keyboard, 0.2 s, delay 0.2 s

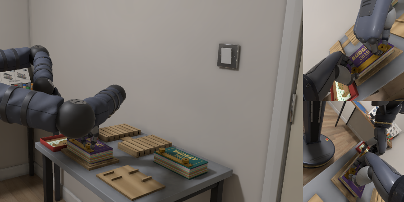R -210 404 1081, 0 100 0, -85 0 53, 6, tips 14 32 123, 16 63 124, 6 43 70, -10 40 62, -21 39 56. L -290 405 1172, 0 100 0, -83 0 -56, 6, tips 15 -32 123, 16 -64 124, 7 -43 70, -10 -40 62, -21 -40 56. Base. Camera 482, 1 21 98, 100 -4 0

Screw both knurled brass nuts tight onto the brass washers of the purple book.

R> e18 x6 thumb -2 -12 5 index -2 11 5 middle 0 0 -3 ring 0 0 -2 little 0 1 -1 L> e19 x6 thumb -1 14 7 index -2 -14 7 middle 0 0 -2 ring 0 0 -1 little 0 0 -1
